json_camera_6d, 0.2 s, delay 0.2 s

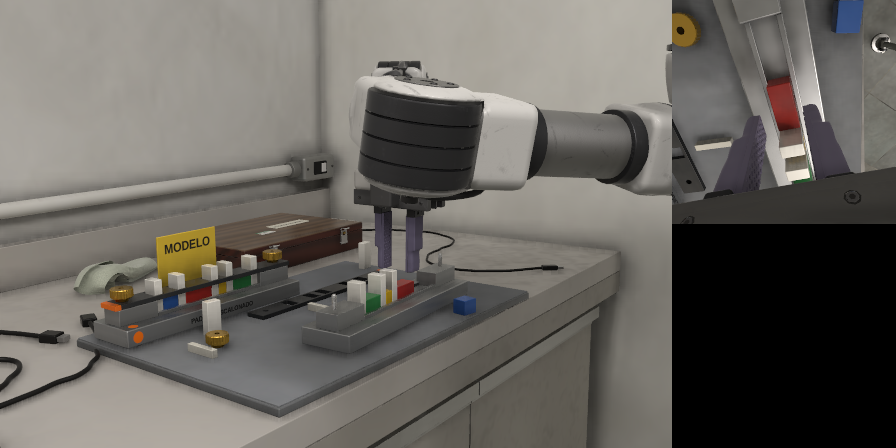R 82 48 1030, 1 98 19, 81 10 -58, 31. Camera 317, -2 -98 -18
{"arm": {"position": [0.082, 0.048, 1.030], "rotation": [0.588, -0.155, 0.794, 0.809, 0.101, -0.579], "gripper": 0.031}}

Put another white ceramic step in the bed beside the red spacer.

{"arm": {"position": [0.033, 0.026, 1.012], "rotation": [0.329, -0.173, 0.928, 0.944, 0.053, -0.325], "gripper": 0.034}}
